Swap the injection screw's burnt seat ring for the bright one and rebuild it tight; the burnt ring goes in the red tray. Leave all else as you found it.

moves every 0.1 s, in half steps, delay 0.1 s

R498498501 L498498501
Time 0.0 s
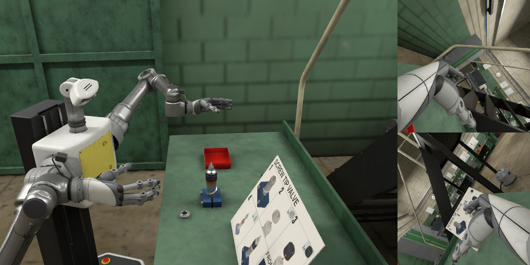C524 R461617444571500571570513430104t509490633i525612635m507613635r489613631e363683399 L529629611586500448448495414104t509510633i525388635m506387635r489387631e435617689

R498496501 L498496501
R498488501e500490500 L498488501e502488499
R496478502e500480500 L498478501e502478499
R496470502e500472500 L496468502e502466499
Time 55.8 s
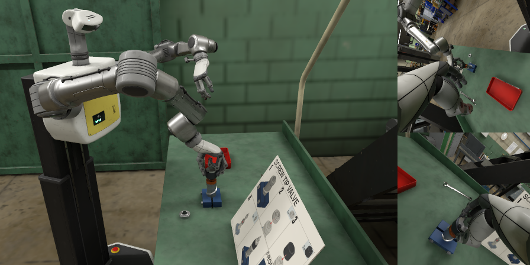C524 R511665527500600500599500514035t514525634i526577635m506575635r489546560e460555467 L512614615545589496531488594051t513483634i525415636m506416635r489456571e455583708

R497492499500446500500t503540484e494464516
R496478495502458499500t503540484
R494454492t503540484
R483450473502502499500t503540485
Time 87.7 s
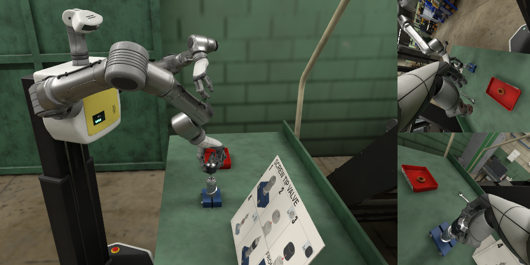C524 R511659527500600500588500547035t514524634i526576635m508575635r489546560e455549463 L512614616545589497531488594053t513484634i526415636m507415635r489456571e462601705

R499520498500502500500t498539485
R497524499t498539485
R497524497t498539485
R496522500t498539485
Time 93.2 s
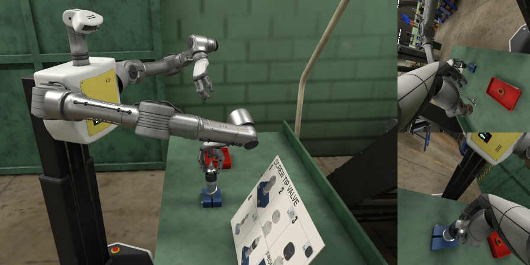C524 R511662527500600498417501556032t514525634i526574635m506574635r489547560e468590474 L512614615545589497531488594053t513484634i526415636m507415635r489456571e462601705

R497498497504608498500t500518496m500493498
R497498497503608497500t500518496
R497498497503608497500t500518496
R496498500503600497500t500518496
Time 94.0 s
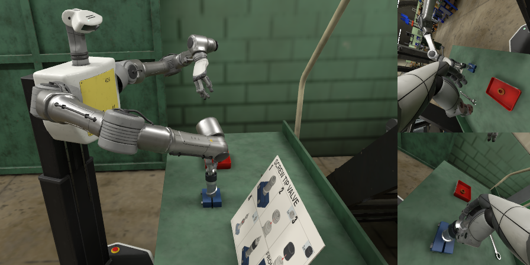C524 R511662527499600500522500598032t514526634i526574635m506574635r489547560e450586445 L512614615545589497531488594053t513484634i526415636m507415635r489456571e462601705

Rt499513497i499494499m500494498
Rt500504499i500498499m500498499
R496498500500498500500t500499500i500501500m500501500
R496498500500486500500
R497498499500470500500i500501500m500501500
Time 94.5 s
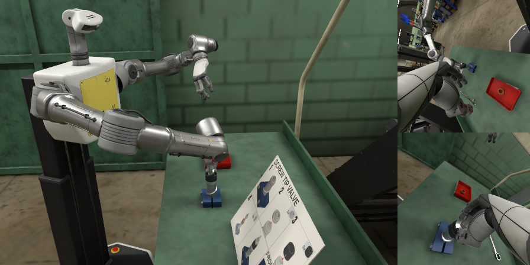C524 R511662527500600500520500598035t514524634i526575635m506575635r489547560e450586445 L512614616545589497531488594053t513484634i526415636m507415635r489456571e462601705

R498498496499438498500t500499500i500501500m500501500
R497498499497408499500t500498500i500503500m500502500
R498500501498394501500m500502500
R498500501498392501500t500499500
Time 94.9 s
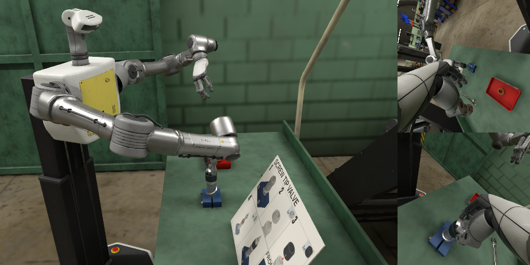C524 R511662527501600500468500595039t514522634i526577635m506577635r489547560e455592452 L512614615545589497531487594053t513484634i526415636m507415635r489456571e462601705

R498496501498392501500m500502500r500499503
R498496501498392501500r500499505
R496498500498390501500r500499506
R496498500497392499500i500501500r500499506
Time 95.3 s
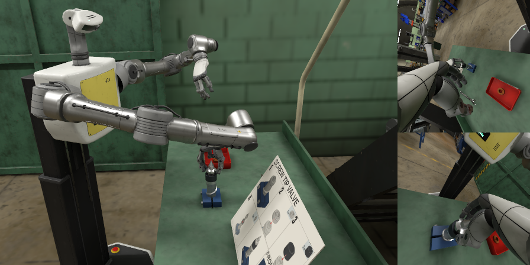C524 R511663527500600501409500542041t514522634i526578635m506579635r489546564e467593472 L512614616545589497531487594053t513484634i526415636m507415635r489456571e462601705

R497496499495392498500r500499505
R497496499496392500500r500498504
R497496499497392499500
R497498499497390499500e508450541
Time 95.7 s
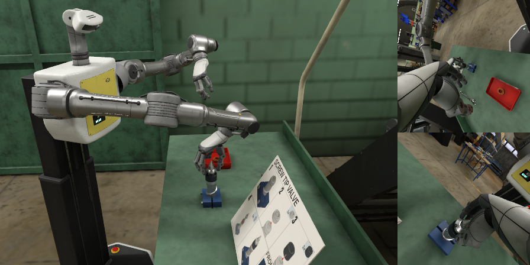C524 R511663527500600501407500464041t514522634i526579635m506580636r489544570e472588488 L512614616545589497531488594053t513484634i526415636m507415635r489456571e462601705

R497498497497392497500
R497496497497392499500
R498498496497390499500m501500500
R499496498499392498500
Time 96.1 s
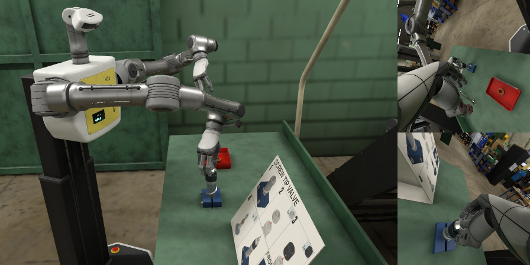C524 R511663527499600501463500407041t514522634i526579635m506580635r489543571e473577492 L512614616545589497531488594053t513484634i526415636m507415635r489456571e462601705

R497496499499392498500
R497496499499394498500
R497496499500394500500
R497496497500394500500e474456453
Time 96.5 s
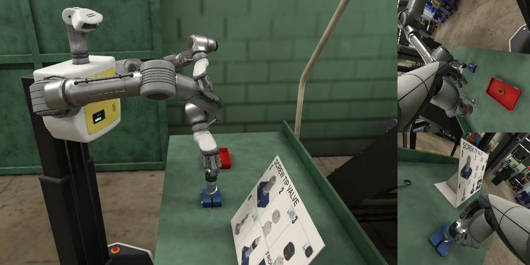C524 R511663527500600500542500409041t514522634i526579635m507580635r489543571e470565488 L512614616545589497531488594053t513484634i526415636m507415635r489456571e462601705

R497496497502394499500
R496498500502392499500
R497496499502392499500e463476429
R497498497502394499500
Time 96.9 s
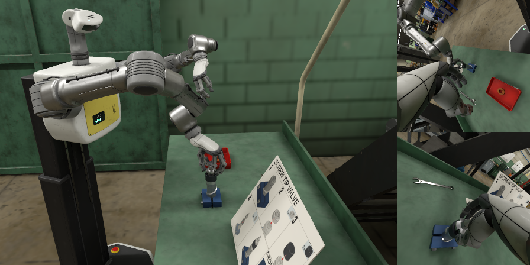C524 R511663527499600499595500468041t514522634i526579635m507580635r489543571e464557475 L512614616545589497531488594053t513484634i526415636m507415635r489456571e462601705

R497498497502394499500e465478448
R497498497503400501500
R499494498504438500500
R502494499
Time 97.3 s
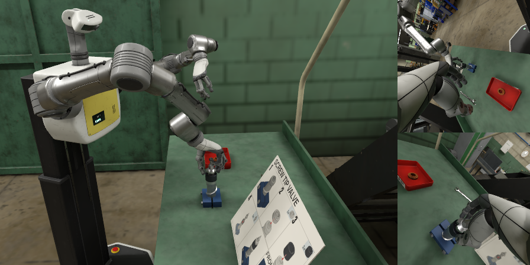C524 R511663527500600498591501541042t514522634i526579635m507580636r489543571e457550466 L512614615545589497531488594053t513484634i526415636m507415635r489456571e462601705

hold
hold
hold
hold
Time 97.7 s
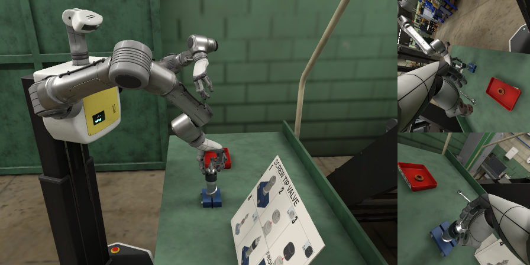C524 R511662527500600500590500543042t514522634i526579635m507580636r489543571e457549466 L512614616545589497531488594053t513484634i526415636m507415635r489456571e462601705

hold
R497500499
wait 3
Rt500503500i500497500m500496499
Rt501504500i500496500m500494499
Rt501504500i500496500m500495500
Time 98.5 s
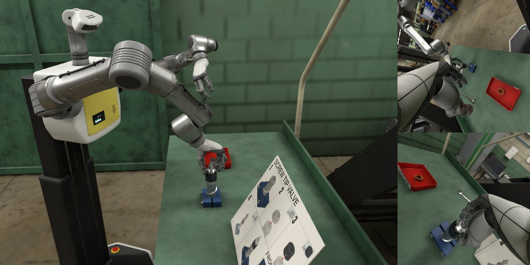C524 R511662527500600500590500543037t514524634i526577635m507577635r489543571e457549466 L512614616545589497531488594053t513484634i526415636m507415635r489456571e462601705

Rt500500501i500496500m500499500
Rt500499500i500496500m500501500
R497498497500502500500t500506499i499498500m499497499
R495498498500514500500t501513497i499495499m499494498r500500497
R496500500500532500500t501510498i499496499
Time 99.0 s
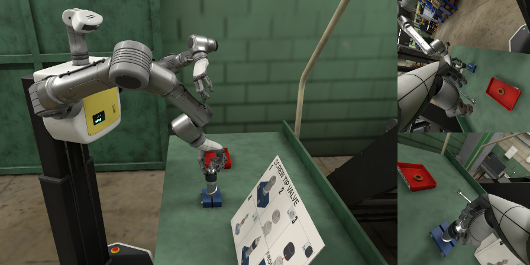C524 R511662527500600500591500541035t514524634i526575636m507576635r489543571e457549466 L512614616545589497531488594053t513484634i526415636m507415635r489456571e462601705

R497500499500562500500t500511498i499494499r500500497e514532502
R497498499500592500500t500512497i499494498m500494498r500500497
R497498499499606498500t500514497i499492498m500493498r500500497e538528555
R497500499497608499500t501516496m500492498r500501497
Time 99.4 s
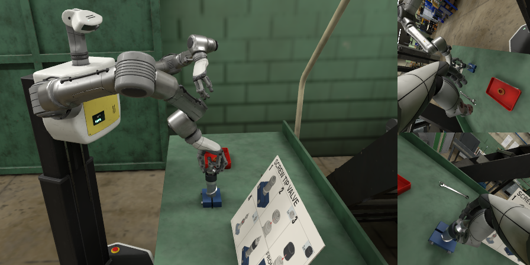C524 R511662527499600501600501490033t515526634i526575635m506575635r489544567e459555466 L512614616545589497531488594053t513484634i526415636m507415635r489456571e462601705

R497498499497610499500t500516496i498491498r500501497
R497498499498608501500t500517496i498492498r500501497
R497498499498608501500t500517496r500501497
R497498499498610501500t500517496
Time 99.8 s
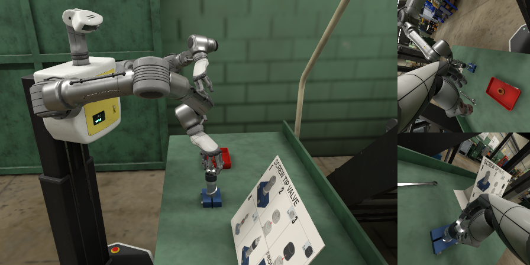C524 R511662527500600501562501421033t514526634i526574635m507574635r489545563e467561480 L512614616545589497531488594053t513484634i526415636m507415635r489456571e462601705

R497498499498608501500t500517496r500501498
R497498499500608500500t500517496r500501499
R497498499500608500500t500517496r500501499
R497500497500608500500t500517496
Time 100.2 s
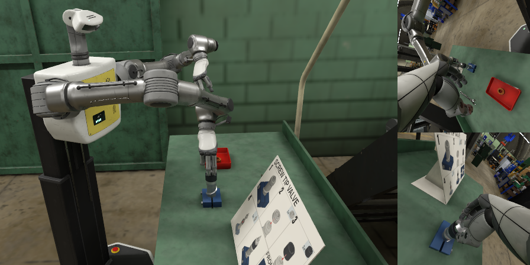C524 R511663527500600501485501401033t514526634i526574635m507574635r489546560e472572490 L512614616545589497531488594053t513484634i526415636m507415635r489456571e462601705

R497500497500608500500t500517496e509540524
R497498499500608500500t500517496
R497498499500606500500t500517496
R497498497500606500500t499517496
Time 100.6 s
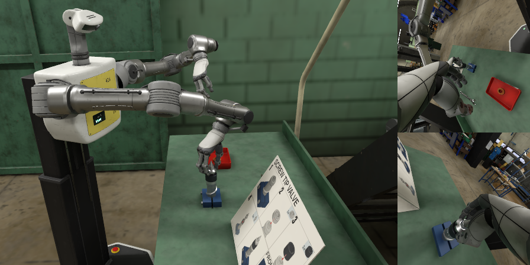C524 R511663527500600500418500443033t515526634i526575635m507575635r489546560e473581493 L512614616545589497531488594053t513484634i526415636m507415635r489456571e462601705

R497498497500606500500t499516496
R497500497502606499500t499517496i499492498
R497500497501608497500t499516496e478522429
R497498497501608497500t499516496
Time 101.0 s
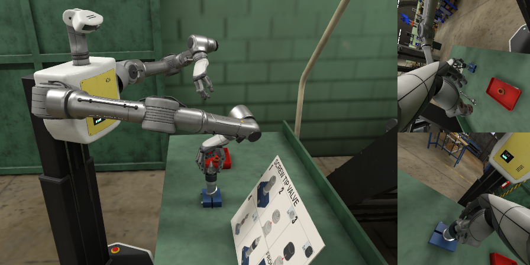C524 R511663527500600499402500519032t515526634i526575635m507574635r489546560e471590483 L512614616545589497531488594053t513484634i526415636m507415635r489456571e462601705

R497500497502608499500t499516496e459522406
R497498497504608498500t499517496
R497498497504608498500t499517496
R497498497502606499500t498517496
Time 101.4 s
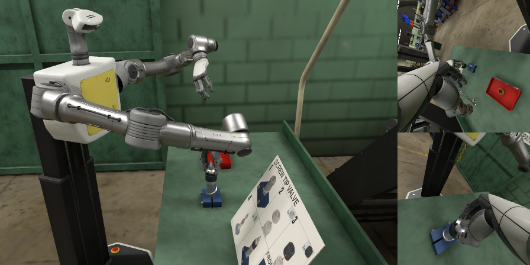C524 R511663527500600499447501585032t514526634i526574635m507574635r489546560e463592463 L512614615545589497531488594053t513484634i526415636m507415635r489456571e462601705

R497498497501606497500t498517496
R497498497503600497500t498516496
R495498498503562497500t498516496
R496498500503524497500t498516496
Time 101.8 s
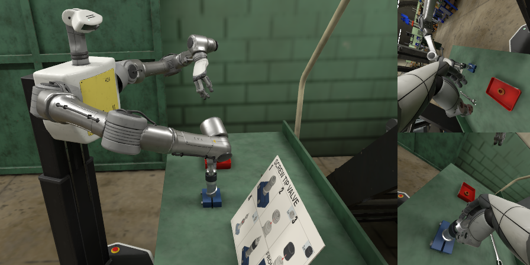C524 R511663527499600499518501598033t515526634i526575635m507575635r489546560e452587447 L512614616545589497531488594053t513484634i526415636m507415635r489456571e462601705

R497498499t498516496m500492497
Rt498516496
Rt498512497i499494499m500494498
R497498499500498500500t499504499i500498499m500498499
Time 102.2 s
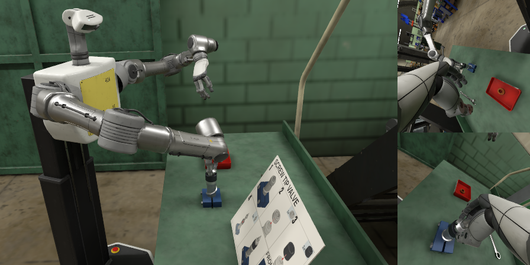C524 R511663527500600500523500597033t515526634i526575635m507575635r489546560e450586445 L512614616545589497531488594053t513484634i526415636m507415635r489456571e462601705

R497498499500496500500t500499500i500501500m500501500
R497498499500486500500
R497498499500470500500t500499500i500501500m500501500
R497500499500438500500i500501500m500501500
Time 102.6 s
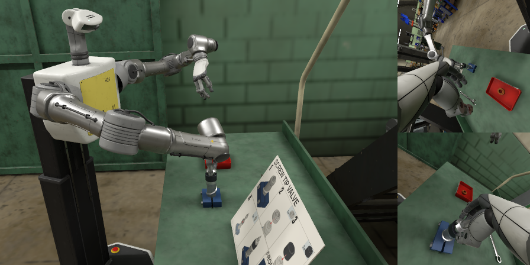C524 R511663527500600500511500599036t514524634i526577635m507576635r489546560e451588447 L512614615545589497531488594053t513484634i526415636m507415635r489456571e462601705

R497500499499408498500t500498500i500502500m500502500
R497498499500394500500
R496498502498394501500t500499500
R496498502498394501500
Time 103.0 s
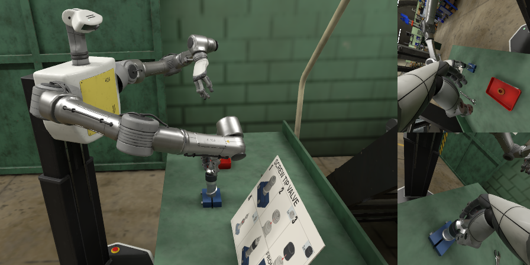C524 R511663527500600501450499587039t514523634i526578635m506578635r489546560e458593456 L512614615545589497531487594053t513484634i526415636m507415635r489456571e462601705

R496498502498392501500r500498504
R496498500497392499500m500501500r500499506
R497496499497392499500r500499507
R497496499496392500500r500499506
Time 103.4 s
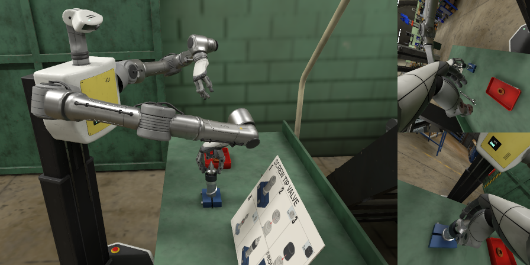C524 R511663527501600502403500524040t514523634i526578635m506579635r489545565e469592476 L512614616545589497531488594053t513484634i526415636m507415635r489456571e462601705

R497498499496392500500r500499505
R497498499497392497500r500499503
R497496499497392497500
R497496497497392499500
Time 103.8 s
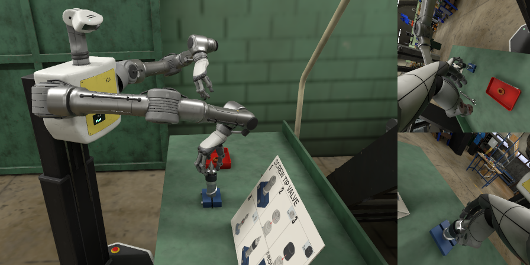C524 R511663527500600501421501438040t514523634i526578635m506579635r489544571e473583491 L512614616545589497531488594053t513484634i526415636m507415635r489456571e462601705

R497496497497394499500i500501500r500500501
R497498497497392499500
R497498499497392499500e493442499
R497496499499394498500
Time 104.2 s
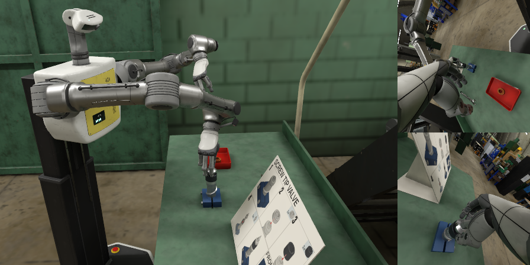C524 R511663527500600500480500402040t514523634i526579635m506579635r489544571e473574492 L512614616545589497531488594053t513484634i526415636m507415635r489456571e462601705

R497496499500396500500
R497496497500394500500
R497496499502394499500
R496498500502394499500
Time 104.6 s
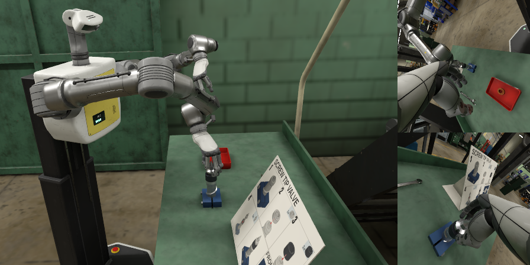C524 R511663527499600500557500418040t514523634i526579635m506579635r489544571e469563486 L512614616545589497531488594053t513484634i526415636m507415635r489456571e462601705

R497498499501394497500e468470435
R497498497502394499500
R497496497502394499500e461480430
R497498497502394499500
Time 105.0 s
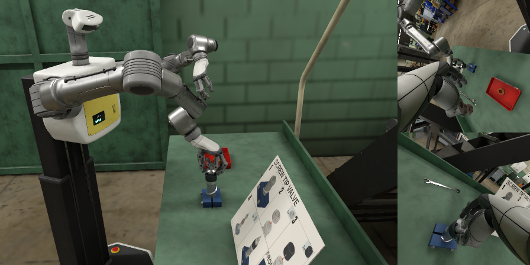C524 R511663527499600499600500494041t514523634i526579635m506579635r489544571e460554469 L512614616545589497531488594053t513484634i526415636m507415635r489456571e462601705

R497498497503402501500e474466477
R499496498504440500500
R502494499504480498500
hold
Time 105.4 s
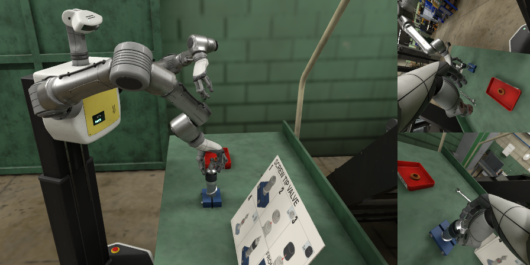C524 R511663527500600499592500540041t514523634i526579635m506579635r489544571e457549466 L512614615545589497531488594053t513484634i526415636m507415635r489456571e462601705

hold
Rt500501500i500499500m500499500
Rt501504500i500496500m500496500
hold
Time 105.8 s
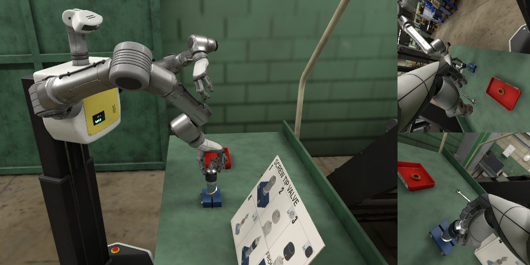C524 R511663527500600499592500540040t514523634i526579635m506579635r489544571e457549466 L512614615545589497531488594053t513484634i526415636m507415635r489456571e462601705

Rt501504500i500496500m500496500
Rt500499500i500496500m500496500
R496498500500504500500t500503500i499499500m500499500
R496500500500514500500t501511498i499496499m500496499r500500497
R496500500500532500500t502519496i499493498m500494497
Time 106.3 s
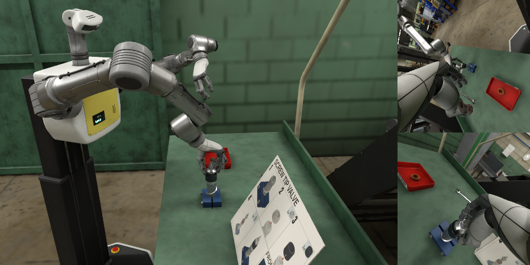C524 R511663527500600499592500539035t514523634i526575635m506575635r489544572e457550466 L512614616545589497531488594053t513484634i526415636m507415635r489456571e462601705

R497498497500562500500t502519495i499492498m500492497r500500497e515530504
R497498499500592500500t501519495i499491498m500491497r500500497e529528535
R498498501499606498500t501518496r500500497
R498498501499608498500t501518495r500500497
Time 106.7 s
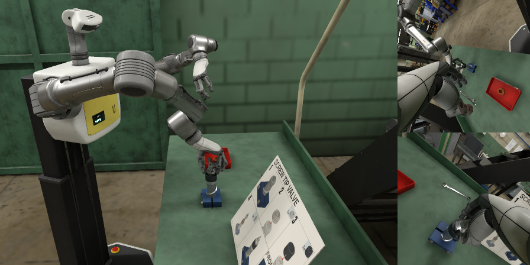C524 R511663527499600500600501496032t515526634i526575635m507575635r489544568e460555467 L512614615545589497531488594053t513484634i526415636m507415635r489456571e462601705

R498498501500608500500t501518495r500501497
R497498499498608501500t501518495r500501497
R497498499498608501500t501519495r500501497e533538571
R497498499498608501500t501519495r500501497
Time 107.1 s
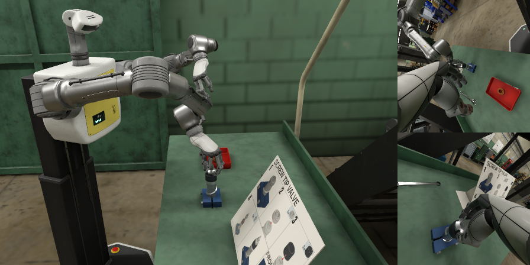C524 R511663527500600501566501425032t515526634i526574635m507574635r489545564e467562481 L512614616545589497531488594053t513484634i526415636m507415635r489456571e462601705

R499498498498606501500t501519495
R499498498498606501500t501519495r500501498
R497498499500608500500t501519495r500501499
R497498497500608500500t501519495
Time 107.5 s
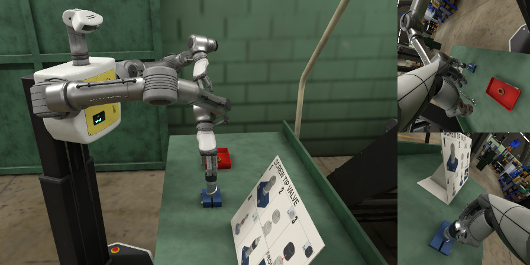C524 R511663527500600500493500400032t515526634i526574635m507574635r489546561e472571491 L512614616545589497531488594053t513484634i526415636m507415635r489456571e462601705

R498498496500608500500t501519495
R497498497500606500500t501519495
R497498497500608500500t501519495e499538494
R497498497500608500500t501519495
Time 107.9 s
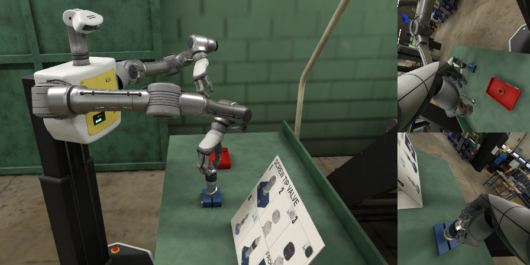C524 R511663527500600500423500436032t515526634i526574635m507574635r489546560e473583492 L512614616545589497531488594053t513484634i526415636m507415635r489456571e462601705

R497498497502608499500t501519495
R497498497502606499500t501519495
R497498497502608499500t501519495
R497498497502608499500t501519495
